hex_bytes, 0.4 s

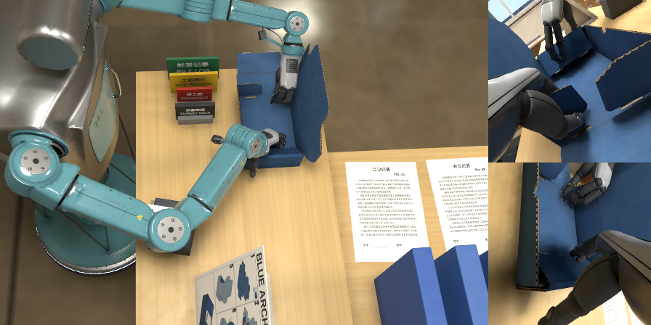R 148 1400 644, 12 97 -22, 60 11 80, 96, tips 15 -12 123, 21 106 124, 4 107 125. L 193 1437 856, -16 96 -22, -14 20 97, 0, tips 22 -42 122, 20 -54 126, 4 -48 122. Base. Camera 1453, 6 91 41, 100 -6 0

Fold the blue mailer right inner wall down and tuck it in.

8837C97C28D08CD8F0000800800800800800800800800800800800800800800800FFF800800800800800800800800800800800800
